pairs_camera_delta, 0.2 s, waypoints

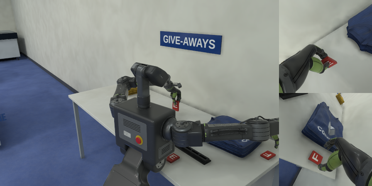R 733 283 1297, 20 89 41, -52 -26 81, 67, tips 15 6 124, 24 88 125, 6 88 125, -10 40 66, -21 40 59. L 260 71 1630, 4 94 33, -70 26 -67, 6, tips 15 -37 123, 23 -59 124, 6 -59 124, -10 -43 56, -22 -41 51. Base. Camera 828, -3 -94 -34

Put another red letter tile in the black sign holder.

R: position x=+13 y=+25 z=+18 rotation rx=+0.0 ry=+0.1 rz=-0.2 grip=-2 thumb thumb_x=+0 thumb_y=+2 thumb_z=+0 index index_x=+0 index_y=+0 index_z=+0 middle middle_x=+0 middle_y=+0 middle_z=+0 ring ring_x=+0 ring_y=+0 ring_z=+0 little little_x=+0 little_y=+0 little_z=+0 | L: position x=+0 y=+0 z=+0 grip=-6 thumb thumb_x=+3 thumb_y=-22 thumb_z=-9 index index_x=-2 index_y=+11 index_z=-4 middle middle_x=-1 middle_y=+11 middle_z=-5 ring ring_x=+0 ring_y=+0 ring_z=+0 little little_x=+1 little_y=+1 little_z=+1 | base forward=+0 left=+0 turn_left=+0.0
